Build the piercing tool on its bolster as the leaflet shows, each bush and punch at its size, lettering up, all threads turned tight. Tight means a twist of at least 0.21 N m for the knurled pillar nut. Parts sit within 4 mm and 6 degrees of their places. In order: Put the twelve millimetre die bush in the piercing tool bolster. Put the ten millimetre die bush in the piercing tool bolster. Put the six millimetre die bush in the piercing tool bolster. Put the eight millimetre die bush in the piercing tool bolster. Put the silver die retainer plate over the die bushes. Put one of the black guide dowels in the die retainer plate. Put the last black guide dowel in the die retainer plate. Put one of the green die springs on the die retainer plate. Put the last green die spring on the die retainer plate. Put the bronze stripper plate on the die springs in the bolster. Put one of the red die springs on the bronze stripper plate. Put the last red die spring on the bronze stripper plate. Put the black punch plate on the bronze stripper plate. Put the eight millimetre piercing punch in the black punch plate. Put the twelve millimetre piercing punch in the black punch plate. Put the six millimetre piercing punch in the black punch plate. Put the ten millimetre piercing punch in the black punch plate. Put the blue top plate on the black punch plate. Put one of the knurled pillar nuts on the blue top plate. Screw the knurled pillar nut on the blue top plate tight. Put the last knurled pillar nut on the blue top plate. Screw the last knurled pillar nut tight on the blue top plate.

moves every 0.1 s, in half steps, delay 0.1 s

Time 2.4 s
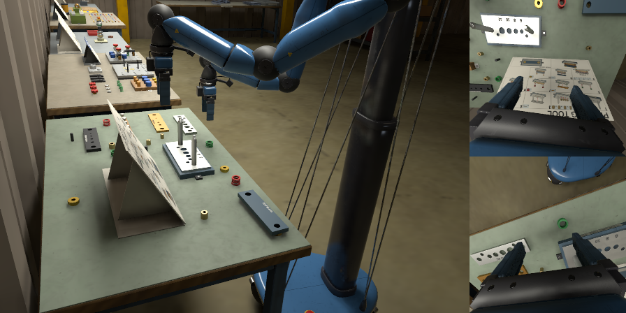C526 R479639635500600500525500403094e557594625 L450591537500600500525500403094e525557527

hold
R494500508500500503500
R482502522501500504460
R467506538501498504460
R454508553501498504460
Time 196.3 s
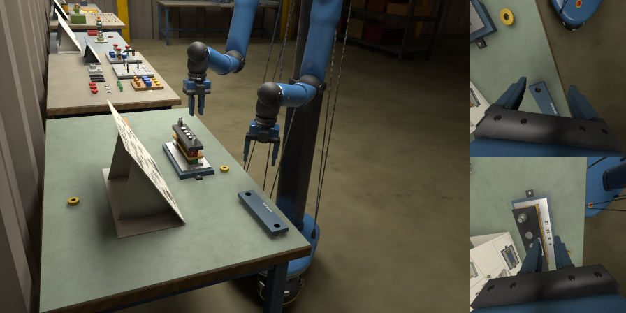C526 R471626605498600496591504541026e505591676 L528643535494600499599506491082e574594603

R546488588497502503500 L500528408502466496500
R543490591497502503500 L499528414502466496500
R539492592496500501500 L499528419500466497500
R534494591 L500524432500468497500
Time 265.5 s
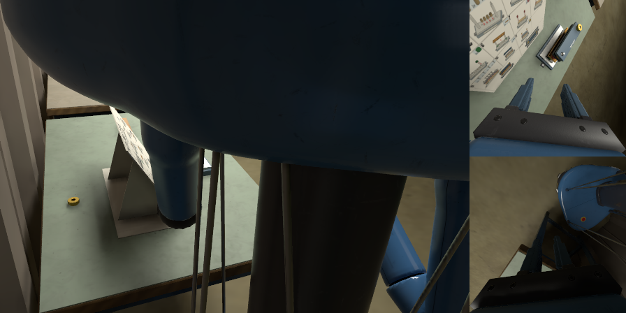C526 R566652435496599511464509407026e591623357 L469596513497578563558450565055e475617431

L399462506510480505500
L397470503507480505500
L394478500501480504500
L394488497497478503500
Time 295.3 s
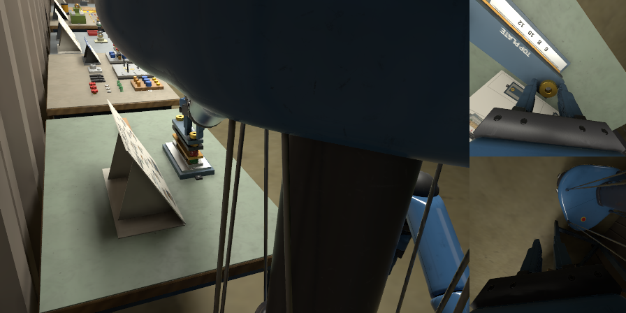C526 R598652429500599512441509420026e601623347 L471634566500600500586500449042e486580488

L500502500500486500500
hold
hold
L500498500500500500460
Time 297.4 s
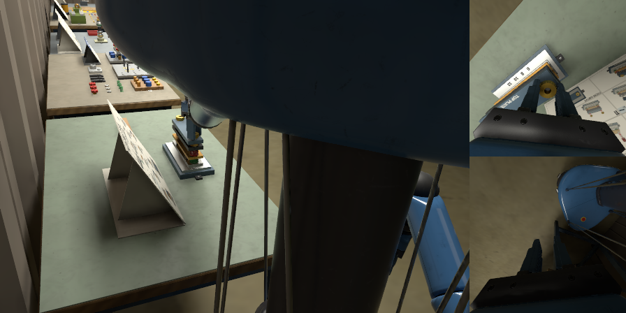C526 R598652429500599512441509420026e601623347 L471634566500600500447500415032e486580488

L499498501500608500500
L499498501500608500500
L499498501500610500500
L499498501500610500500
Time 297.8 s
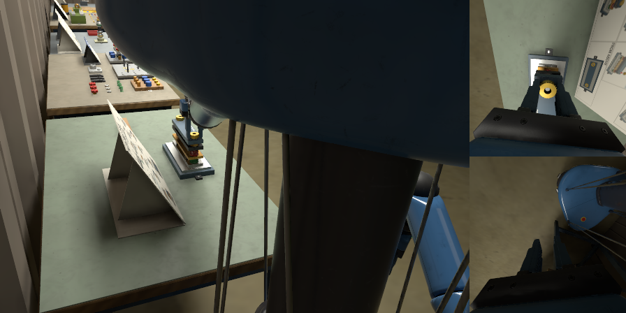C526 R598652429500599512441509420026e601623347 L471634566500600500402500482032e486580488

L499498501500608500500
L500498503500608500500
L500498503500610500500
L500498503500610500500
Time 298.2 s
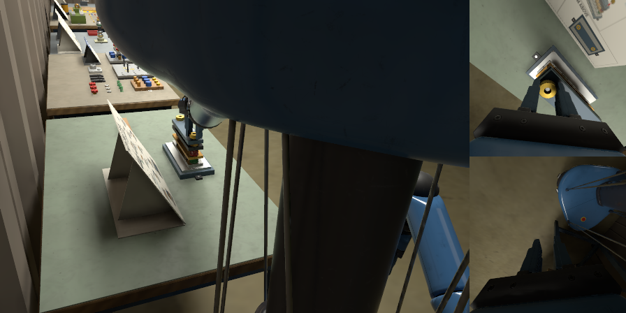C526 R598652429500599512441509420026e601623347 L471634566500600499421500561032e486580488

L500498503500608500500
L501498501500608500500
L500498500500610500500
L500496500500610500500
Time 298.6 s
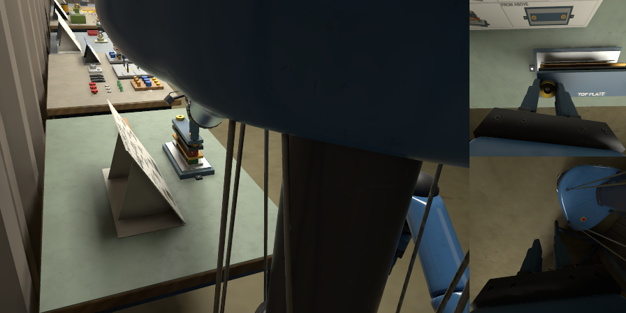C526 R598652429500599512441509420026e601623347 L471634566499600500492500600032e486580488

L500496500499608499500
L500496500499608499500
L500496500500598500500
L500496500500580500500
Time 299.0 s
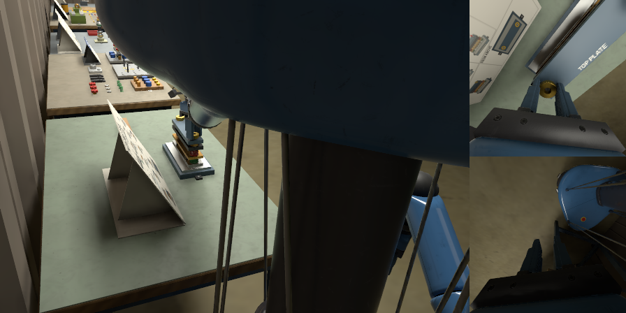C526 R598652429500599512441509420026e601623347 L471634566500600500568500573032e486580488

L500496500500554500500
L500496500500524500500
hold
hold
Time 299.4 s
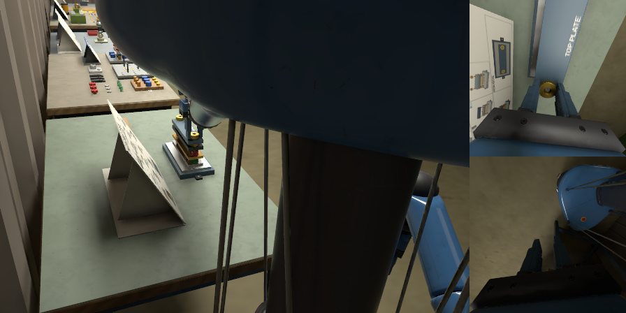C526 R598652429500599512441509420026e601623347 L471634567500600500592500539032e486580488

L500496500500500500510
hold
hold
hold
L500500497500494500500
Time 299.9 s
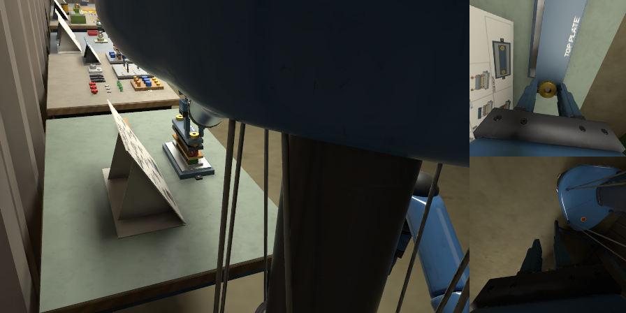C526 R598652429500599512441509420026e601623347 L471634567500600500592500539042e486580488

L500502497500458500500
L500502500500418500500
L500500500500400500500
L500498500500394500500
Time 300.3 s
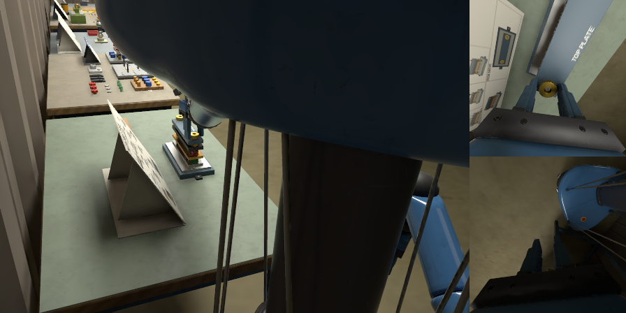C526 R598652429500599512441509420026e601623347 L471634567500600500575500566042e486580488

L501500499500392500500
L501500499500390500500
L499500499500390500500
L500500500500392500500
